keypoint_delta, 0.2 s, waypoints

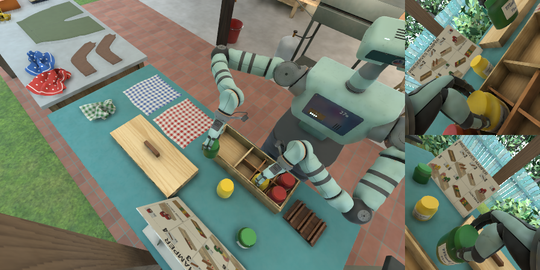R 90 677 413, -3 100 -4, -60 -5 -80, 48, tips 14 9 105, 18 70 105, 4 71 105. L 314 775 298, -6 100 -4, 82 7 57, 50, tips 13 -4 104, 18 -67 105, 3 -67 106. Base. Camera 1646, 6 83 55, 100 -7 0

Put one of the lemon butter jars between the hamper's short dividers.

R501499500490499488508500512t504540487i499473494m501486497 L501500500503501503495500498t500502500i500497500m500497500
